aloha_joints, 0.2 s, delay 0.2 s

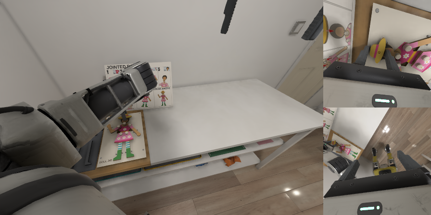R joints 150 -1 -125 62 -24 98 -132, 404 4 1285, 0 0 -100, 0 -100 0, 110. L joints 87 1 118 73 85 62 -122, 441 482 813, 0 0 -100, -75 -66 0, 46. Torso joints 428. Base. Head 29 41. Camera 114 41 1310, 66 37 -65, 49 -87 0
[1.516, 0.013, 2.068, 1.274, 1.477, 1.080, -2.131, 0.42, 2.620, -0.019, -2.178, 1.081, -0.416, 1.716, -2.307, 1.00, 0.428, 0.000, 0.000, 0.000, 0.509, 0.713]

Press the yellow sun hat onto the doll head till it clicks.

[1.544, 0.002, 2.054, 1.302, 1.467, 1.096, -2.140, 0.42, 2.620, -0.018, -2.178, 1.082, -0.416, 1.716, -2.307, 1.00, 0.428, 0.000, 0.000, 0.000, 0.508, 0.712]
